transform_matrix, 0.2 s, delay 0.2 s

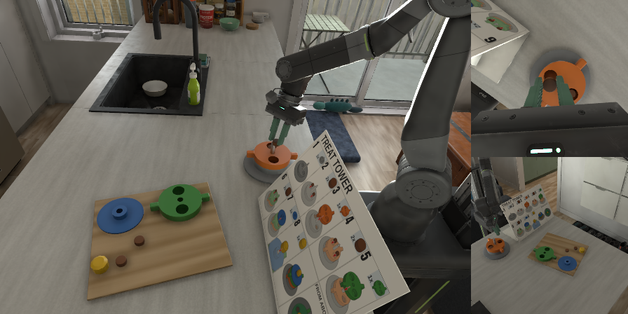R 404 -202 149, 17 17 -97, 71 -70 0, 23. Base. Camera 559 536 697, -3 -76 -65, -100 0 5
matrix: 0.679 0.715 0.169 0.404 0.693 -0.699 0.174 -0.202 0.243 -0.001 -0.970 0.149; gripper: 0.023
base: 0.000 0.000 0.000

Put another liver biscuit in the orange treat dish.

matrix: 0.679 0.715 0.169 0.403 0.693 -0.699 0.174 -0.203 0.243 -0.001 -0.970 0.095; gripper: 0.018
